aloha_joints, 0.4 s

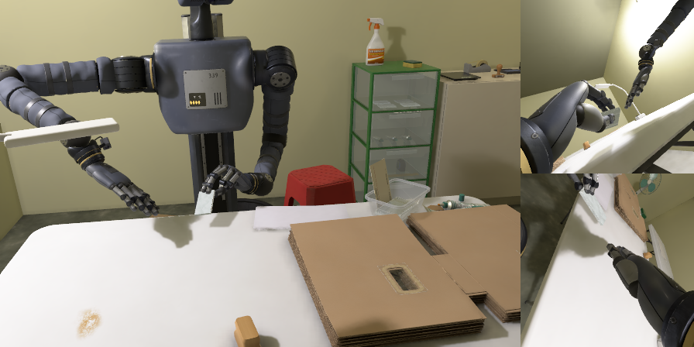R joints 101 73 -122 125 80 -32 -22, 441 -229 57, 23 -8 -97, 34 94 0, 30, tips 55 104 75, 27 143 97, 4 154 102, -17 145 98, -40 123 85. L joints -35 2 -16 118 128 -39 -131, 342 -7 60, 71 -65 -26, -19 18 -97, 4, tips 15 -37 124, 24 -56 125, 6 -56 125, -10 -43 56, -22 -41 51. Torso joints 582. Camera 1480 40 550, -93 8 -36, 10 99 -3
[-0.606, 0.029, -0.271, 2.067, 2.237, -0.679, -2.294, 0.04, 0.015, -0.037, 0.124, 0.024, -0.056, 0.125, 0.006, -0.056, 0.125, -0.010, -0.043, 0.056, -0.022, -0.041, 0.051, 1.766, 1.278, -2.124, 2.181, 1.405, -0.555, -0.392, 0.31, 0.055, 0.104, 0.075, 0.027, 0.143, 0.097, 0.004, 0.154, 0.102, -0.017, 0.145, 0.098, -0.040, 0.123, 0.085, 0.582]

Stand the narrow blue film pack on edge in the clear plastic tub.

[-0.557, 0.169, -0.163, 2.135, 2.257, -0.615, -2.154, 0.00, 0.016, -0.046, 0.121, 0.023, -0.051, 0.123, 0.006, -0.051, 0.123, -0.010, -0.043, 0.056, -0.022, -0.041, 0.051, 1.765, 1.278, -2.124, 2.180, 1.403, -0.554, -0.392, 0.31, 0.055, 0.104, 0.075, 0.028, 0.143, 0.098, 0.004, 0.154, 0.102, -0.017, 0.145, 0.098, -0.040, 0.123, 0.085, 0.583]
